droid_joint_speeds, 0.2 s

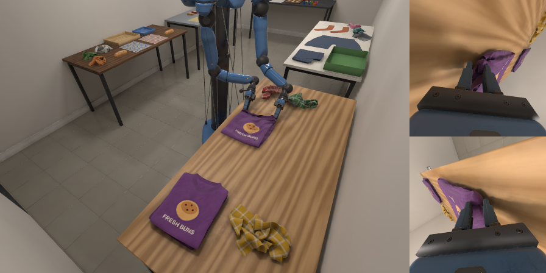R joints -57 1 81 -45 -100 27, 373 -54 839, 45 -60 -67, -29 61 -74, 27. L joints 0 10 70 47 -62 -165, 571 70 839, 36 -65 -67, 37 -56 74, 26. Torso joints 767. Base. Camera 1426 -913 1798, -66 31 -68, 46 89 -4

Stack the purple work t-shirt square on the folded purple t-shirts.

[0.00, 0.00, 0.00, 0.00, 0.00, 0.00, 0.72, 0.00, 0.00, 0.00, 0.00, 0.00, 0.00, 0.72, 0.000, -0.069, 0.116, 0.00]
